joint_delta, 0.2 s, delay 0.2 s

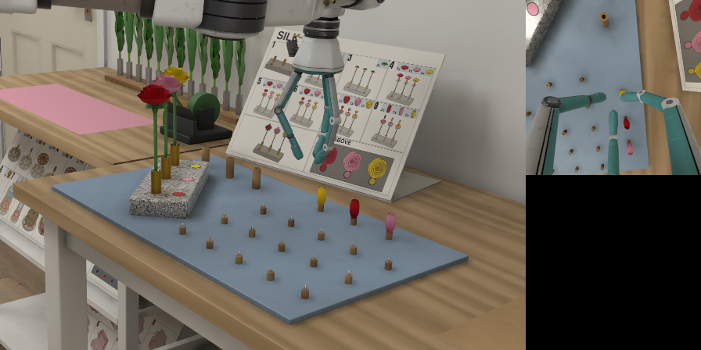R joints 87 36 -84 55 -95 90 -121, 687 -251 114, -1 1 -100, 77 -63 -1, 27, tips 0 -20 199, 17 10 200, -17 10 200. Torso joints 350. Base. Camera -320 -1257 515, 64 71 -30, 76 -65 5

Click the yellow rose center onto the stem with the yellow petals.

R483480498439492471459501t500500500i500500500m500500500 B500500500
